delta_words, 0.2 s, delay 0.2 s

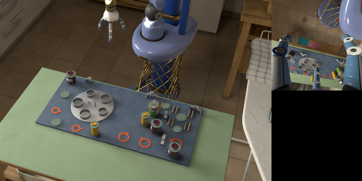R -105 1280 1729, 0 100 0, 86 0 -52, 142, tips 0 -82 147, 71 41 147, -71 41 147. Base. Camera 1537, 2 72 70, 100 -3 0

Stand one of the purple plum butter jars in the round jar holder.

R near 2 tipaway 0 B562551552
